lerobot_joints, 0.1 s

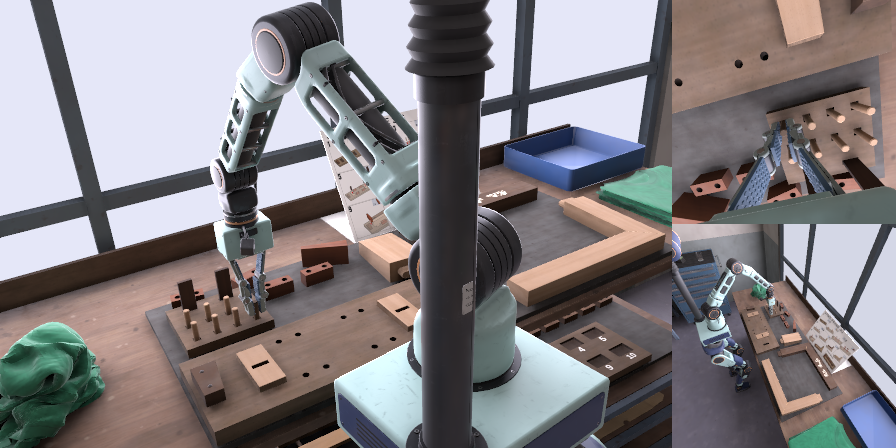R joints -15 42 -9 99 9 40 7, 535 70 67, -1 0 -100, 10 100 0, 11. Torso joints 375. Base. Camera -449 490 731, 76 -49 -43, -56 -82 -7
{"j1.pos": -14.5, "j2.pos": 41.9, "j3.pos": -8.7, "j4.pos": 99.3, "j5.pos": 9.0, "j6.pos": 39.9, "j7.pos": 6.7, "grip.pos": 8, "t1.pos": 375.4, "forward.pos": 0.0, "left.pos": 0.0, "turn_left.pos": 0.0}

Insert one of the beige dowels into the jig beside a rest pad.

{"j1.pos": -14.7, "j2.pos": 39.9, "j3.pos": -9.0, "j4.pos": 99.5, "j5.pos": 8.7, "j6.pos": 41.6, "j7.pos": 6.9, "grip.pos": 0, "t1.pos": 375.5, "forward.pos": -0.1, "left.pos": 0.0, "turn_left.pos": 0.0}
